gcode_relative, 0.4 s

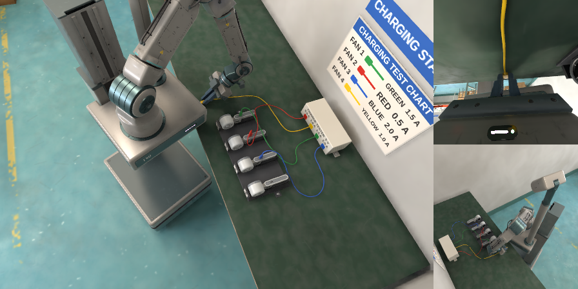R 79 285 25, -24 -63 -74, 94 -35 0, 11. Base. Camera 592 -161 991, -30 32 -90, 65 76 6

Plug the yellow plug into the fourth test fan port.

G91 G1 X31.1 Y41.0 Z50.3 A10.0 B4.0 C8.0 S0.1
